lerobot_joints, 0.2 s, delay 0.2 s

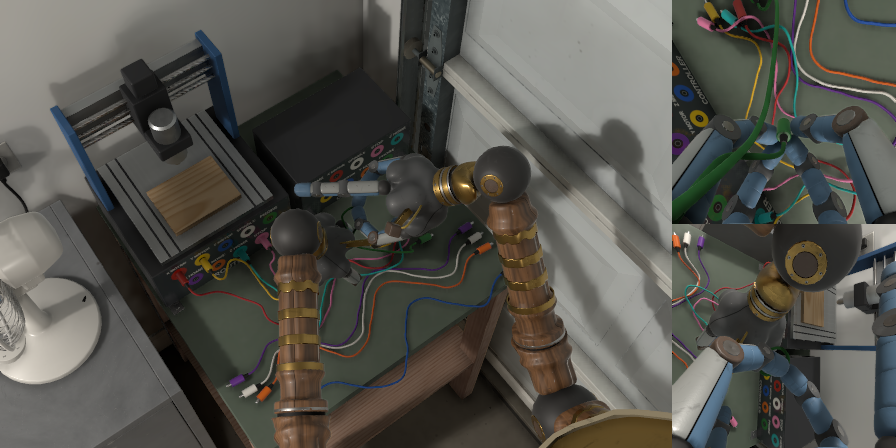R joints 24 22 -9 120 43 -100 41, 728 -239 1141, 59 50 -63, 77 -59 25, 0, tips 0 -7 164, 129 0 171, 0 8 164, -115 0 177. L joints -24 42 -11 63 18 -85 46, 770 -216 916, 16 -33 -93, -97 -21 -9, 17, tips 0 23 177, 15 -5 174, -2 -14 174, -7 4 171. Torso joints 450. Base. Camera 157 167 2301, 42 -27 -87, -58 -81 -3
{"right_j1.pos": 24.1, "right_j2.pos": 21.7, "right_j3.pos": -9.3, "right_j4.pos": 119.5, "right_j5.pos": 43.5, "right_j6.pos": -100.3, "right_j7.pos": 40.6, "right_grip.pos": 0, "right_thumb_x.pos": 0.0, "right_thumb_y.pos": -6.6, "right_thumb_z.pos": 164.4, "right_index_x.pos": 128.8, "right_index_y.pos": 0.0, "right_index_z.pos": 171.3, "right_middle_x.pos": 0.0, "right_middle_y.pos": 8.3, "right_middle_z.pos": 164.5, "right_ring_x.pos": -115.2, "right_ring_y.pos": 0.0, "right_ring_z.pos": 177.2, "left_j1.pos": -23.5, "left_j2.pos": 41.7, "left_j3.pos": -11.1, "left_j4.pos": 63.2, "left_j5.pos": 18.4, "left_j6.pos": -85.4, "left_j7.pos": 46.0, "left_grip.pos": 9, "left_thumb_x.pos": 0.0, "left_thumb_y.pos": 22.9, "left_thumb_z.pos": 176.7, "left_index_x.pos": 15.3, "left_index_y.pos": -5.3, "left_index_z.pos": 174.3, "left_middle_x.pos": -2.0, "left_middle_y.pos": -13.7, "left_middle_z.pos": 173.9, "left_ring_x.pos": -6.8, "left_ring_y.pos": 4.2, "left_ring_z.pos": 170.7, "t1.pos": 450.4, "forward.pos": 0.0, "left.pos": 0.0, "turn_left.pos": 0.0}

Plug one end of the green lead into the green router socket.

{"right_j1.pos": 25.1, "right_j2.pos": 24.1, "right_j3.pos": -8.8, "right_j4.pos": 115.4, "right_j5.pos": 48.5, "right_j6.pos": -102.2, "right_j7.pos": 35.7, "right_grip.pos": 0, "right_thumb_x.pos": 0.0, "right_thumb_y.pos": 2.9, "right_thumb_z.pos": 156.7, "right_index_x.pos": 128.6, "right_index_y.pos": -0.1, "right_index_z.pos": 171.5, "right_middle_x.pos": 0.0, "right_middle_y.pos": -6.6, "right_middle_z.pos": 152.8, "right_ring_x.pos": -115.3, "right_ring_y.pos": 0.0, "right_ring_z.pos": 177.1, "left_j1.pos": -22.7, "left_j2.pos": 40.2, "left_j3.pos": -12.1, "left_j4.pos": 65.5, "left_j5.pos": 19.0, "left_j6.pos": -84.2, "left_j7.pos": 41.3, "left_grip.pos": 8, "left_thumb_x.pos": 0.0, "left_thumb_y.pos": 23.1, "left_thumb_z.pos": 176.4, "left_index_x.pos": 15.4, "left_index_y.pos": -4.7, "left_index_z.pos": 174.0, "left_middle_x.pos": -1.8, "left_middle_y.pos": -14.1, "left_middle_z.pos": 173.7, "left_ring_x.pos": -7.0, "left_ring_y.pos": 3.9, "left_ring_z.pos": 170.9, "t1.pos": 450.5, "forward.pos": 0.0, "left.pos": 0.0, "turn_left.pos": 0.0}
